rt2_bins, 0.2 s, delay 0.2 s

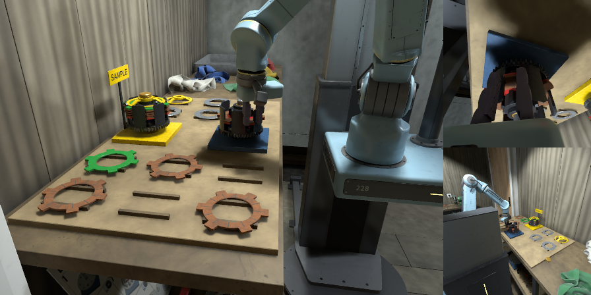R 196 -341 95, -6 -3 -100, 51 -86 0, 23. Base. Camera 919 -283 343, -90 -15 -41, -17 99 0

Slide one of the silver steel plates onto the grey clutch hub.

0 128 127 143 128 128 128 174 128 128 128
